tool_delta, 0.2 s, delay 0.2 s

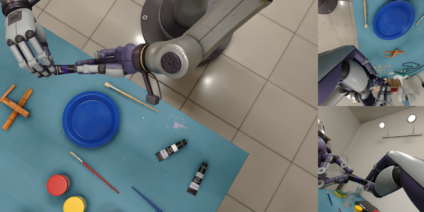R -256 690 207, 40 50 -77, 9 -86 -51, 2, tips 17 38 137, 23 57 137, 6 57 137, -12 54 132. L -184 704 211, -100 -5 -8, 7 -93 -36, 8, tips 17 -35 136, 23 -60 138, 5 -58 137, -11 -27 76. Camera 1683, 0 99 17, 100 0 0

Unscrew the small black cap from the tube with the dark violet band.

R500500500500500500498t503527489i499484493m500497499r501497498 L500500500500500477492t501492498i500505498m500503498r500500494
